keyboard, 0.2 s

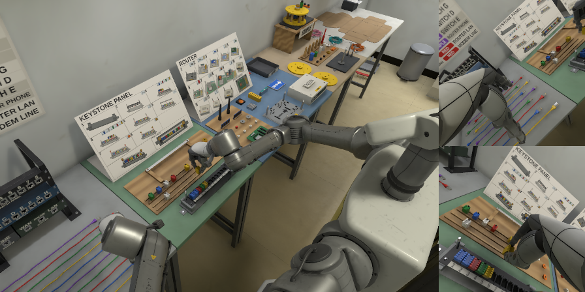R -43 888 764, -1 100 1, -78 -1 63, 6, tips 16 34 134, 17 65 136, 7 49 68, -11 46 60. L -234 803 407, 1 100 0, 62 0 -78, 104, tips 9 10 133, 25 -112 135, 6 -113 135, -11 -113 131. Base. Camera 995, 3 71 71, 100 -5 0

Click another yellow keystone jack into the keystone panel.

R> d23 f1 s14 x6
